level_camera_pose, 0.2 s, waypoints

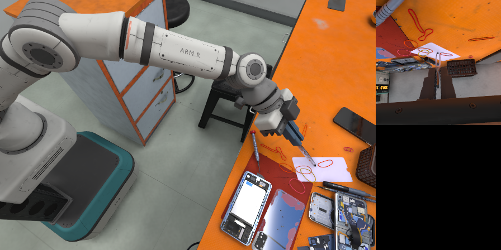R 270 445 198, 67 59 -45, 56 1 83, 6. Camera 516, -1 88 47, 100 1 0
R567611300567559455556501583006

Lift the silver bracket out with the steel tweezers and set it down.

R567607299567559454556501583008
